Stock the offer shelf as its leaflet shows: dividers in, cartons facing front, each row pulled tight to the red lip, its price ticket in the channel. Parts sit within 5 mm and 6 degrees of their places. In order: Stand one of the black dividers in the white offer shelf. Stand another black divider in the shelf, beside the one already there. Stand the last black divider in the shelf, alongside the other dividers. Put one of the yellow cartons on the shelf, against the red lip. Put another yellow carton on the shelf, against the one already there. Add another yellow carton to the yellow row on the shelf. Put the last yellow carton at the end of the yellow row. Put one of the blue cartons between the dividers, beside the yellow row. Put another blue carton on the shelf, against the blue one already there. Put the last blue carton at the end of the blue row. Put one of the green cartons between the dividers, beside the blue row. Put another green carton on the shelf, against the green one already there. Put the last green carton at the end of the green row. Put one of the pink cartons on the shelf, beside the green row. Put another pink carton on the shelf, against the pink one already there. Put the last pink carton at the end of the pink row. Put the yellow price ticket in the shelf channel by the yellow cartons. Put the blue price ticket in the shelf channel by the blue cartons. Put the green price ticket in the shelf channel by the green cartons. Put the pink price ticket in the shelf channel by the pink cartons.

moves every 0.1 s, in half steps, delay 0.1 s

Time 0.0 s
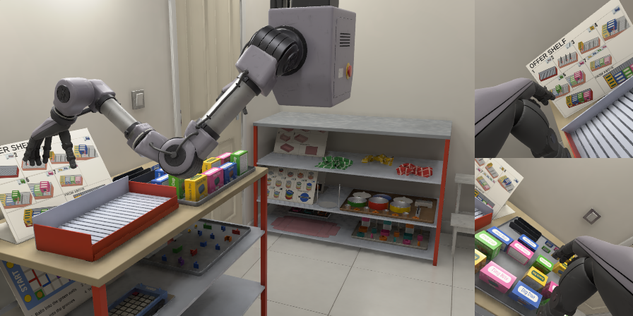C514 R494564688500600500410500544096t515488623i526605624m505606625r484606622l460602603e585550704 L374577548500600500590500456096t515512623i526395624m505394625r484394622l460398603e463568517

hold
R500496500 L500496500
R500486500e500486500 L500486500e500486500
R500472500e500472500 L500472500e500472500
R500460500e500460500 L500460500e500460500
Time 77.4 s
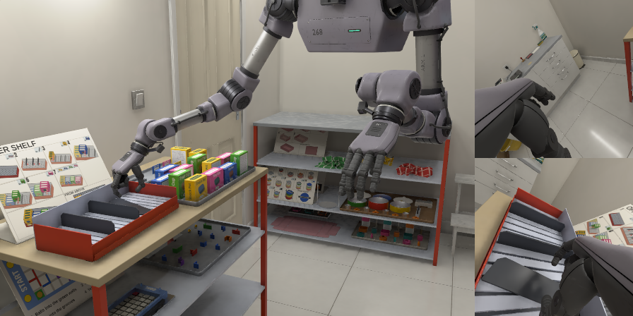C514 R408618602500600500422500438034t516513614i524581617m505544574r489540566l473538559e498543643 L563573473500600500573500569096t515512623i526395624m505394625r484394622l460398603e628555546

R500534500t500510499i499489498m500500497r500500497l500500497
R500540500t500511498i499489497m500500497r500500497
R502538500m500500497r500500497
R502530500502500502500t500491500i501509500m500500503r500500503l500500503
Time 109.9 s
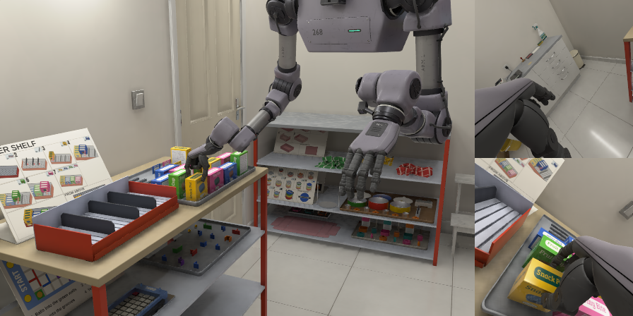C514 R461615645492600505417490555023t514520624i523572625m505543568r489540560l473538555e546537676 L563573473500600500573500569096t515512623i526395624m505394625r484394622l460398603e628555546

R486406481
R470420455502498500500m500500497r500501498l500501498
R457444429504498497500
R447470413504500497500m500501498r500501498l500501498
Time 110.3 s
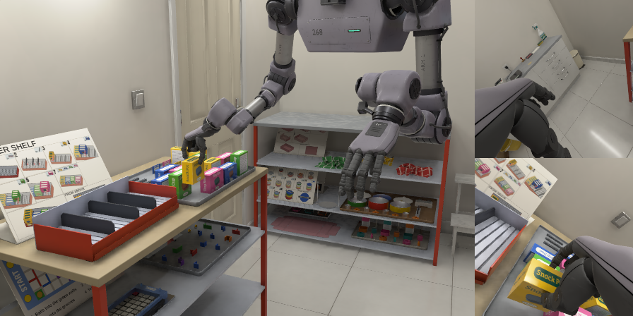C514 R457598639492599506417490555023t514520624i523572625m505543565r488541557l473539553e539538676 L563573473500600500573500569096t515512623i526395624m505394625r484394622l460398603e628555547

R444488407504500497500
R441496404505498497500
R441496404
R441496404504498499500
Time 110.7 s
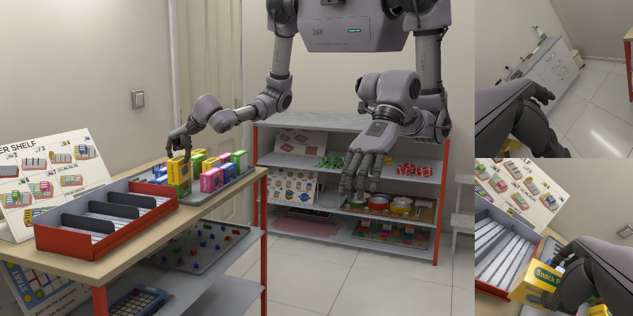C514 R447595622494599508416490554023t514520624i523572625m505544564r488542556l472540551e534549657 L563573473500600500573500569096t515512623i526395624m505394625r484394622l460398603e628555547

R441496404504498499500
R441496404504498497500
R442496406504500497500
R444498407504500499500
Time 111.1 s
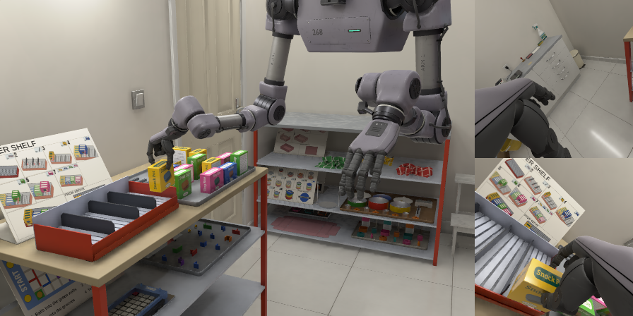C514 R434595602496599511416490553023t514520624i523572625m505544563r488542556l472540551e525555630 L563573473500600500573500569096t515512623i526395624m505394625r484394622l460398603e628555547

R444498407504498499500
R444496407504498497500
R448496417504498499500
R460496435t504517497m500501499r500501500
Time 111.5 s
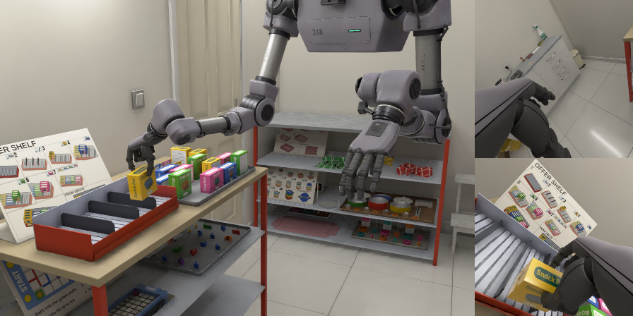C514 R423594582498599514415490552023t514520624i523572625m505544563r488542556l472540551e513551607 L563573473500600500573500569096t515512623i526395624m505394625r484394622l460398603e628555547

R475498458
R488500482500500500500
R497500496
hold
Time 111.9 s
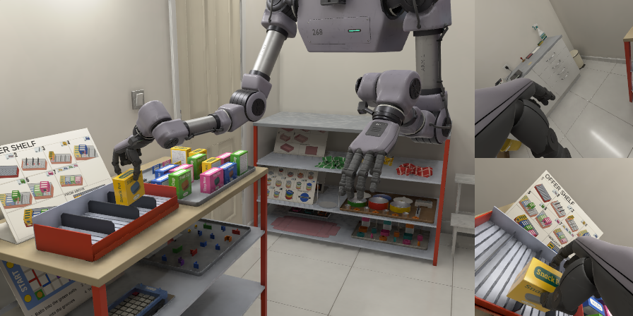C514 R416594572498599516415490551024t515520624i523572625m505545563r488543556l472540551e507546597 L563573473500600500573500569096t515512623i526395624m505394625r484394622l460398603e628555547

hold
B502501500
B511504500
Rt503516497i499485497 B525509501
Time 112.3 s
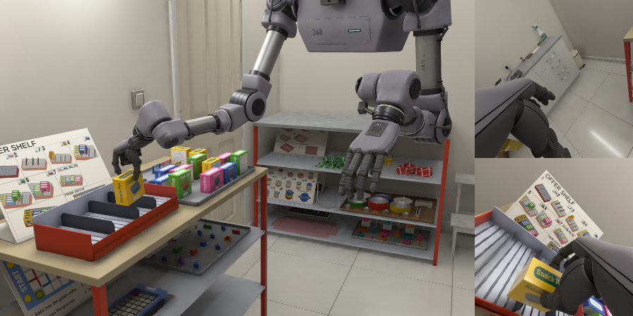C514 R416594572498599516415490551024t515520624i523572625m505545563r488543556l472540551e506547596 L563573472500600500573500569096t515512623i526395624m505394625r484394622l460398603e627555545

B540514501
B550518501
Rt502515497 B554519501
Rt502514497i499486497 B553519502
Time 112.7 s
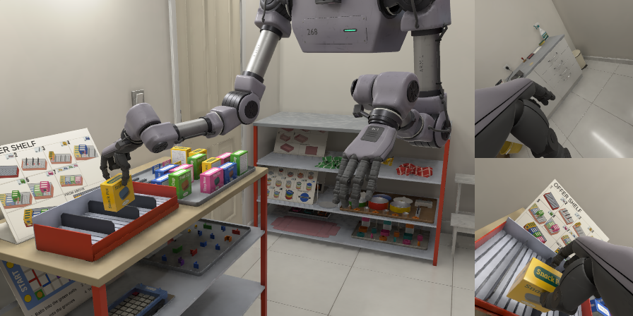C514 R408594554497599515415490551024t516520624i523573626m505545563r488543556l472540551e497547577 L555573456500600500573500569096t515512623i526395624m505394625r484394622l460398603e618555527

Rt502513498i499487497 B547517502
Rt502512498i499488497 B537513501
B523508500
hold
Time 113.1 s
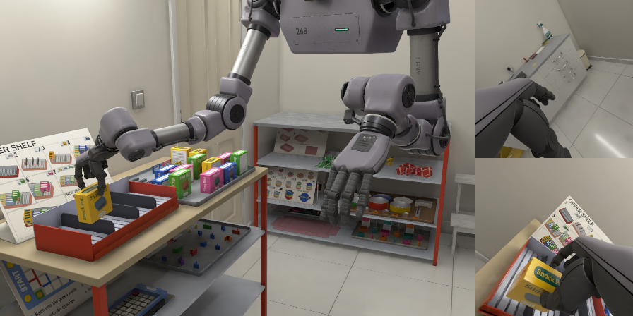C514 R399593536498599516414490551024t516519624i523572626m505545563r488543556l472540551e489546561 L546573437500600500572500569096t515512623i526395624m505394625r484394622l460398603e610555511

Rt502514497i499487497
Rt502515497i499486497
Rt502516497i499485497
hold
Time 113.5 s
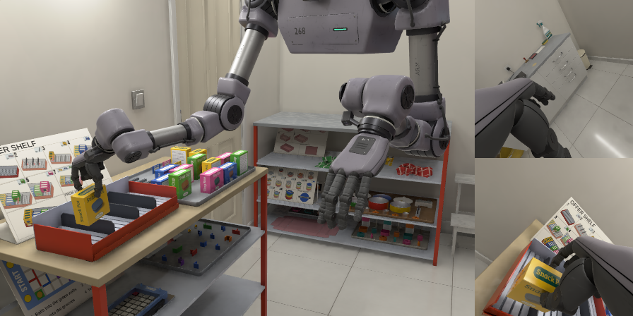C514 R399594536498599516414490551024t515520624i523572626m505545563r488543556l472540551e489547562 L546573437500600500572500569096t515512623i526395624m505394625r484394622l460398603e610555511

hold
R500502500t503515497
R502520498502500498500t503514498i499487497
R503538493503500495500t502513498i499488497
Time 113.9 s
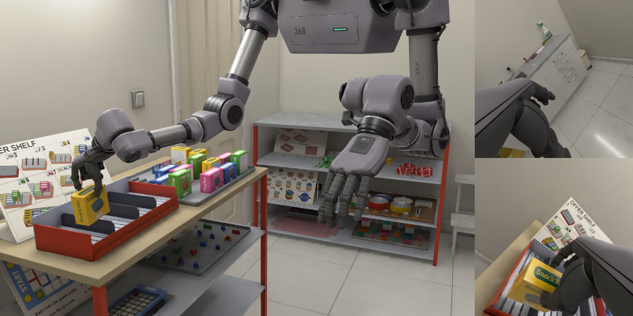C514 R399594535498599516414490551024t515520624i523572626m505545563r488543556l472540551e489546561 L546573437500600500572500569096t515512623i526395624m505394625r484394622l460398603e610555511

R500534490503500495500t502512498
R498526492500500498500i499489498
R500530502491500504500
R507542515483500508500i499488497
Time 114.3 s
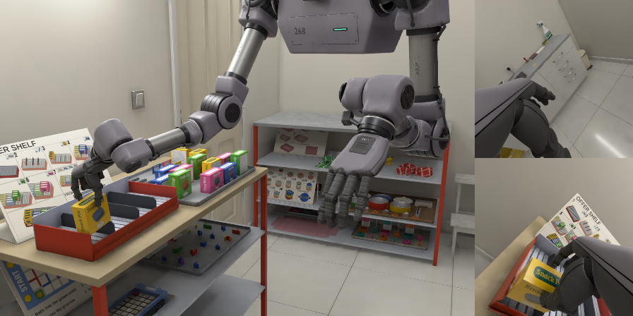C514 R399601534500599516414491551024t516519625i523573626m505545563r488543556l472540551e488546560 L546573437500600500572500569096t515512623i526395624m505394625r484394622l460398603e610555511

R513546516483500508500
R512538510485500507500t501509498i499491498
R509522504t501503500i500497500
Rt501500500i500501500
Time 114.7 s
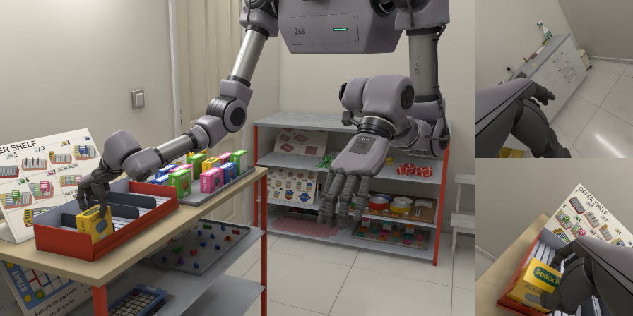C514 R401610536495600505415493552025t516519624i523572626m505545563r488543556l472540551e492549565 L546573437500600500572500569096t515512623i526395624m505394625r484394622l460398603e610555511

Rt500499500
Ri500501500
Rt500499500i500501500
Rt500498500i500503500
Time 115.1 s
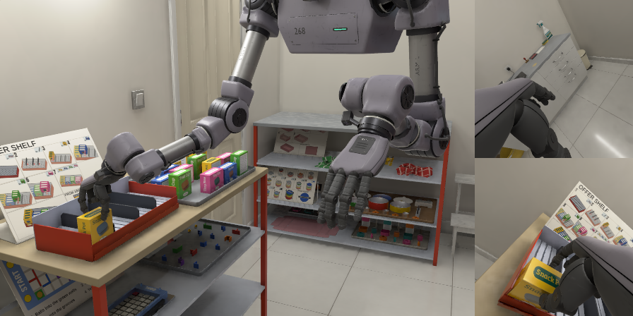C514 R401610536495600505415493552028t516517625i523574626m505545563r488543556l472540551e492549566 L546573437500600500572500569096t515512623i526395624m505394625r484394622l460398603e610555511

Rt500496500i500504500
hold
R500498498t500499500m500499505r500498504l500499503
R500492498m500499506r500497506l500499504
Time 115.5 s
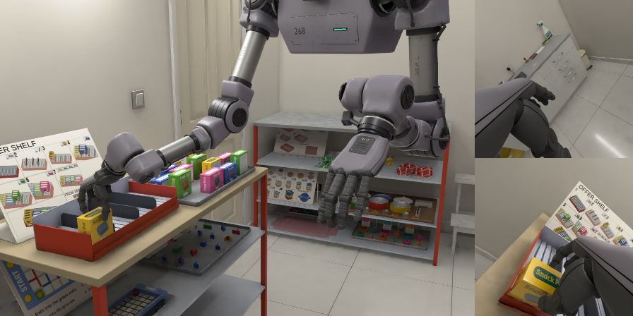C514 R401610536495600505415493552033t516514625i523578626m505545563r488542556l472539552e492549565 L546573437500600500572500569096t515512623i526395624m505394625r484394622l460398603e610555511

R500486500m500500506r500498508l500499505
R500482502m500500506l500499505
R501476504500498500500t499497500i500503500m500500505r500500504l500499504
R498466509500496500500m500499504
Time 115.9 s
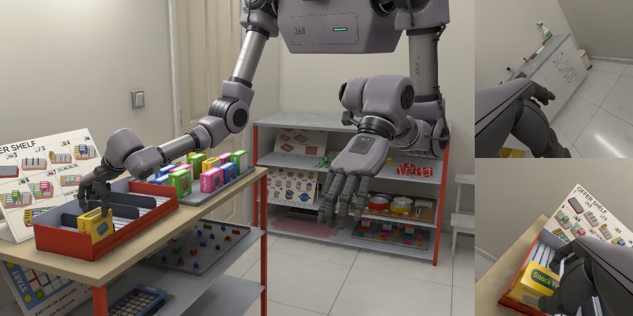C514 R401607536495600505415493552032t516514625i523578626m505544571r489540564l473538557e492549566 L546573437500600500572500569096t515512623i526395624m505394625r484394622l460398603e610555511

R494470532500484498500
R489484566497464495500t500499500r500500501l500500501
R488502590496452493500m500500501
R485510597496446493500
